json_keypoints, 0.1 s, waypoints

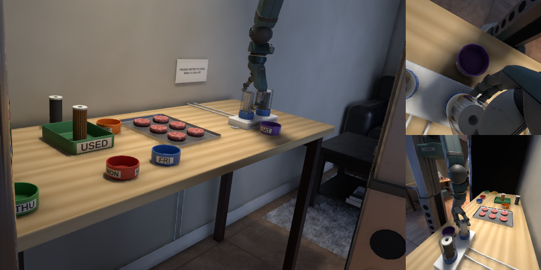R 411 -438 110, 50 -32 -80, -68 44 -59, 72, tips 16 4 124, 21 92 125, 4 90 125. Camera -28 836 361, 41 -86 -30, -88 -46 11
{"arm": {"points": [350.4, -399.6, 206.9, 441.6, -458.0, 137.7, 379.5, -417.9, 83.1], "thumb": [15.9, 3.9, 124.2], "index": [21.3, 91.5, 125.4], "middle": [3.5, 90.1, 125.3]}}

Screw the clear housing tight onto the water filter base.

{"arm": {"points": [340.2, -422.3, 205.7, 451.0, -447.8, 141.1, 370.5, -428.7, 78.7], "thumb": [15.5, -3.1, 124.2], "index": [21.3, 98.0, 125.3], "middle": [4.0, 97.2, 125.3]}}
